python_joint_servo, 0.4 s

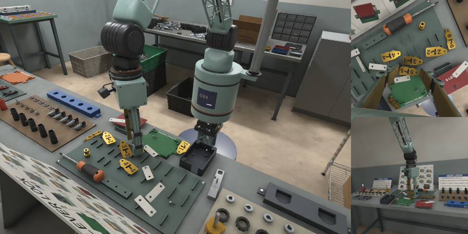R joints 0 40 101 4 39 33, 820 21 895, 1 5 -100, -58 -81 -5, 80. Torso joints 69. Base. Camera 1242 420 1386, -72 -41 -56, -52 85 5
arm.servo_j([-0.006, 0.695, 1.756, 0.077, 0.679, 0.570])
arm.gripper.move(0.080)
torso.move(0.069)
base.move(0.000, 0.000, 0.000)

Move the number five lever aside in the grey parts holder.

arm.servo_j([-0.002, 0.710, 1.756, 0.092, 0.671, 0.553])
